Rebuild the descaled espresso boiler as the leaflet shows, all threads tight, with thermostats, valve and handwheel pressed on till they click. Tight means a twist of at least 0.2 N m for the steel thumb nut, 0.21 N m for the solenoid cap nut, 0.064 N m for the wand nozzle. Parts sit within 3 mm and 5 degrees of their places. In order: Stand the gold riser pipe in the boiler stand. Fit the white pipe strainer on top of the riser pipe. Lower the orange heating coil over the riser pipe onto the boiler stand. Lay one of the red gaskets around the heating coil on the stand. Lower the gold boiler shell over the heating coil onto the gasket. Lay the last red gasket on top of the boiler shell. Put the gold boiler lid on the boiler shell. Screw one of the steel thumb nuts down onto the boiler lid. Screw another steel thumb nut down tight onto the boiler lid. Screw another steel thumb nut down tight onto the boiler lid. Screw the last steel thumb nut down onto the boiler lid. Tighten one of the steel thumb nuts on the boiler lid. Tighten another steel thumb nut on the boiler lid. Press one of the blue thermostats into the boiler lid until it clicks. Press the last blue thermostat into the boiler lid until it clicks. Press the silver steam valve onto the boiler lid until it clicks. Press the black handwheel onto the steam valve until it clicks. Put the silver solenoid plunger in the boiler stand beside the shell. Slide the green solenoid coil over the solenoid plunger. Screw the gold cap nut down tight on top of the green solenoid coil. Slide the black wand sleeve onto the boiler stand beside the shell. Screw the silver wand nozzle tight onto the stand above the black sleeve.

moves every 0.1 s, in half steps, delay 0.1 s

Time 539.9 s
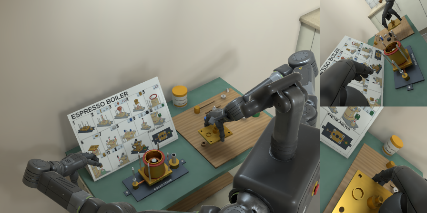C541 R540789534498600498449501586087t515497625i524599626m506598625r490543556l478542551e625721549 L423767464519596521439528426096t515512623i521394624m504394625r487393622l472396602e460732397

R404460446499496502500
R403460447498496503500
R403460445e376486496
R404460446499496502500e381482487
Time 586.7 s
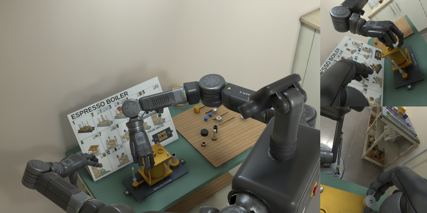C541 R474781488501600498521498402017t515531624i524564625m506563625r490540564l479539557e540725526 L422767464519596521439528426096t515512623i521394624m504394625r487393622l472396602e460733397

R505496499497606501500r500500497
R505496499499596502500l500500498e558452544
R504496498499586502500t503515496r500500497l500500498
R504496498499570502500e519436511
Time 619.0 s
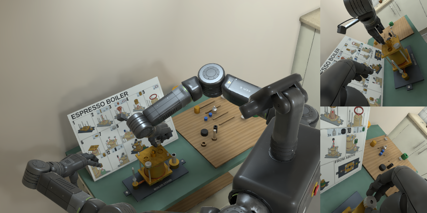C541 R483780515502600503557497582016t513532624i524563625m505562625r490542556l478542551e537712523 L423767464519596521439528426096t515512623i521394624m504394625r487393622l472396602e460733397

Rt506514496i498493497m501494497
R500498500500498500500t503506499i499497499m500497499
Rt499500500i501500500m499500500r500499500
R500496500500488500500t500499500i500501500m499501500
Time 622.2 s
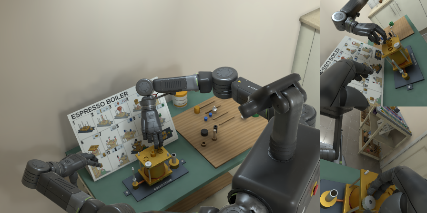C541 R483780515501600495519495402026t515526624i524567625m506567625r490540566l479539560e551726536 L422767464519596521439528426096t515512623i521394624m504394625r487393622l472396602e460733397

hold
hold
hold
Rt500502500i500498500m500497500
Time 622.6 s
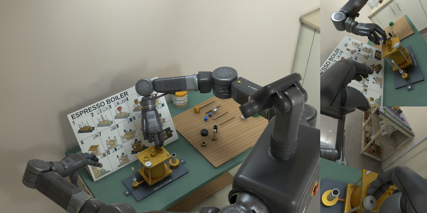C541 R483780515501600496520496402026t515526624i524567625m506567625r490540566l479539560e550725535 L423767464519596521439528426096t515512623i521394624m504394625r487393622l472396602e460733397

Rt500504500i500496500m500495500
R503498499500502500500i500496500
R503498499500504500500t500504500i500501500m500495500
R503498499500510500500t500503500i500501500m500495500
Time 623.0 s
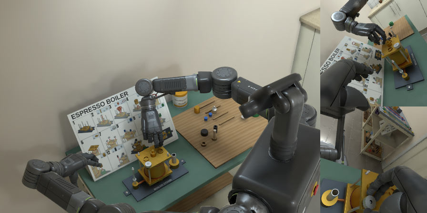C541 R483780515501600496519496402020t515529624i524565625m506563625r490540566l479539560e550725535 L422767464519596521439528426096t515512623i521394624m504394625r487393622l472396602e460733397

R503498499500522500500t501500500i500499500m500499500
R504498500502558501500t501506498i499495499m500498498r500500499l500500499
R504498500502594501500t501511496i499493498m500496497r500500497l500500497e592496557
R506498501500612500500t502516495i499492498m500494497
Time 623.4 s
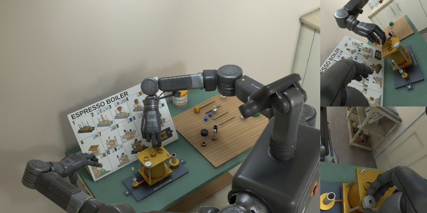C541 R483780515500600497490497400018t514530624i524564625m506562625r490540565l479539559e556726539 L422767464519596521439528426096t515512623i521394624m504394625r487393622l472396602e460733397

R507498499499612502500m500493497r500500497l501500497
R504496498499596502500i499492498r500500497l501501498e573464530
R505496496499582502500t504514496l501501498
R502496497500574500500r500500497l500500498e529450510
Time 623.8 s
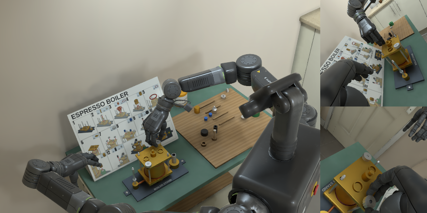C541 R483780516498600498427497432016t513532623i524563625m506561625r491540561l479540555e574722548 L423767464519596521439528426096t515512623i521394624m504394625r487393622l472396602e460733397

R503498495500568500500l500500498
R503496495499564502500r499500497l500500498e503454499
R503498495499560502500
R503498495500558500500t505515496r500501498l500501498e493474496
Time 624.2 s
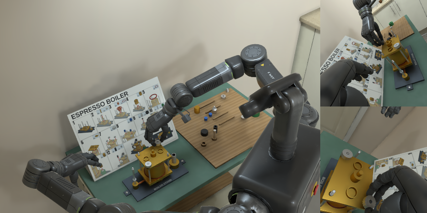C541 R484780516497600499404497473016t513532624i524563625m506561625r490540558l479540553e579712550 L423767464519596521439528426096t515512623i521394624m504394625r487393622l472396602e460733397

R501498494501562498500
R501498494500574500500
R499498493502584501500r499501499l500501499
R499498493502594501500e435512477
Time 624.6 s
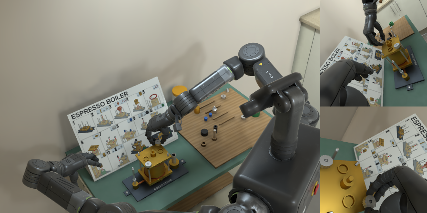C541 R484780516497600500402497521016t514532624i524563625m506561625r490541557l479541551e577710549 L423767464519596521439528426096t515512623i521394624m504394625r487393622l472396602e460733397

R497498494502608501500
R497498494502618501500t505515495r500502499e399510454
R496498495503620499500
R496496495501620498500e400520436
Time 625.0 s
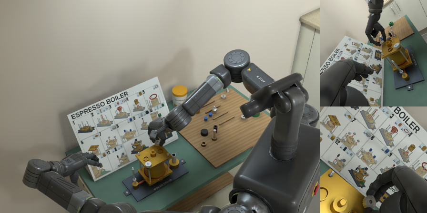C541 R484781515498600502444497583016t514531624i524563625m506561625r490543556l478542551e562713543 L423767464519596521439528426096t515512623i521394624m504394625r487393622l472396602e460733397

R496498495501622498500e405508428
R495498497503620499500e413476423
R494498499503620499500e423470422
R496496500503596499500e446488442
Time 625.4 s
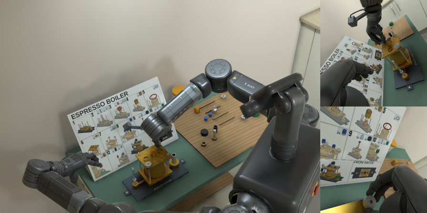C541 R484781515501600503525497597016t513531624i524563625m506561625r490543556l478542551e543713530 L423767464519596521439528426096t515512623i521394624m504394625r487393622l472396602e460733397

R496496500502552501500
Rt507515495i498492497
hold
R497496501500500500500
